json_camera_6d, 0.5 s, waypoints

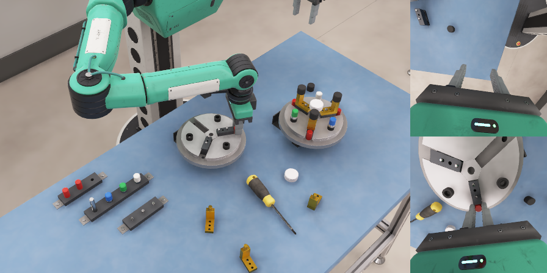R 92 -25 1398, 1 66 75, -21 -73 65, 15. L 315 -387 1570, 1 67 75, -66 -56 50, 56. Base. Camera 1116, 0 -66 -75
{"right": {"position": [0.092, -0.025, 1.398], "rotation": [-0.977, 0.163, -0.134, -0.211, -0.730, 0.649], "gripper": 0.015}, "left": {"position": [0.315, -0.387, 1.570], "rotation": [-0.751, 0.495, -0.436, -0.660, -0.557, 0.504], "gripper": 0.056}, "base": [0.000, 0.000, 0.000]}

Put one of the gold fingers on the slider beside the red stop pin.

{"right": {"position": [0.092, -0.026, 1.397], "rotation": [-0.978, 0.162, -0.135, -0.211, -0.731, 0.649], "gripper": 0.026}, "left": {"position": [0.315, -0.386, 1.569], "rotation": [-0.751, 0.496, -0.436, -0.660, -0.557, 0.504], "gripper": 0.056}, "base": [0.000, 0.000, 0.000]}
